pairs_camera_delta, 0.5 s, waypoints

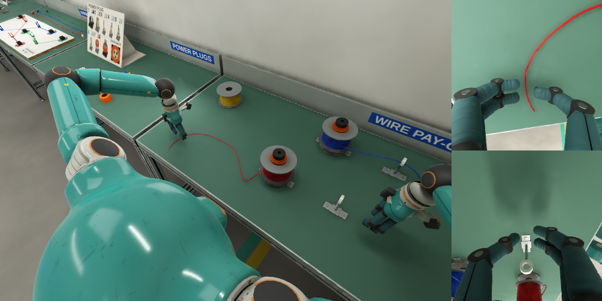R 413 187 674, -8 53 84, -64 62 -45, 22, tips 0 -20 145, 12 19 147, -12 19 146. L -195 -68 1032, 9 65 76, 56 60 -57, 19, tips 0 19 130, 12 -18 131, -12 -18 131. Base. Camera 744, -9 -65 -76

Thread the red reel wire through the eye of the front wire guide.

R: position x=+0 y=+0 z=+0 grip=+1 thumb thumb_x=+0 thumb_y=+0 thumb_z=+0 index index_x=+0 index_y=+0 index_z=+0 middle middle_x=+0 middle_y=+0 middle_z=+0 | L: position x=-1 y=+16 z=+18 rotation rx=-0.3 ry=-2.3 rz=-2.6 grip=-5 thumb thumb_x=+0 thumb_y=-3 thumb_z=-3 index index_x=+0 index_y=+5 index_z=-2 middle middle_x=+0 middle_y=+6 middle_z=-2
